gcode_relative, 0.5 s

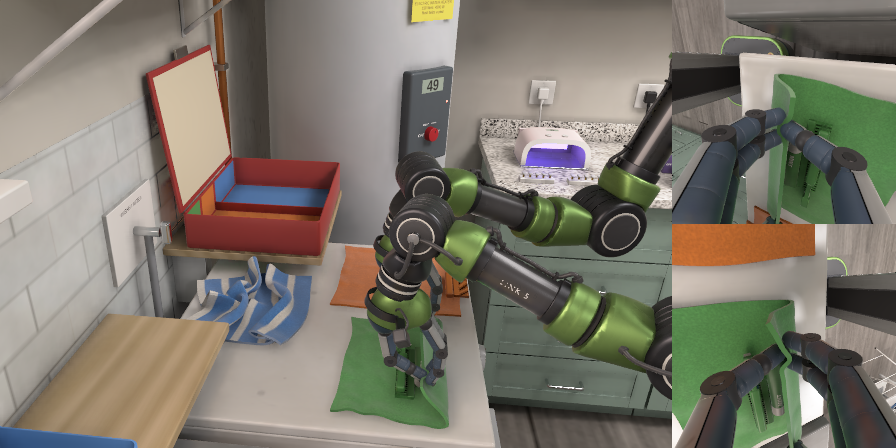R 514 -83 69, -38 1 -93, -93 0 38, 0, tips 0 -7 146, 12 7 149, -12 7 148. L 514 89 69, -38 0 -93, 93 -1 -38, 0, tips 0 5 145, 12 -7 147, -12 -7 147. Base. Camera 561 791 628, 11 -90 -42, -99 -13 1

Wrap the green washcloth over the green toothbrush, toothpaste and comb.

T1 G91 G1 X15.2 Y0.7 Z-10.9 A-0.2 B7.6 C0.0 S0.0
T2 G91 G1 X14.7 Y-0.7 Z-10.5 A0.1 B7.7 C0.0 S0.0
